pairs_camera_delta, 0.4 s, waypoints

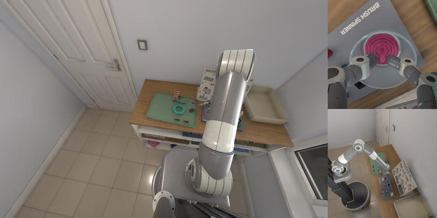R 412 18 945, -2 57 82, -59 -67 45, 14, tips 0 -20 175, 30 103 173, 0 17 177, -30 98 175. Base. Camera 1724, 0 -56 -83

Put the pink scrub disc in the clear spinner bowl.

position x=-1 y=-4 z=-5 grip=+7 thumb thumb_x=+0 thumb_y=-5 thumb_z=+1 index index_x=+0 index_y=+21 index_z=-16 middle middle_x=+0 middle_y=+6 middle_z=+1 ring ring_x=+0 ring_y=+26 ring_z=-18 | base forward=+0 left=+0 turn_left=+0.0
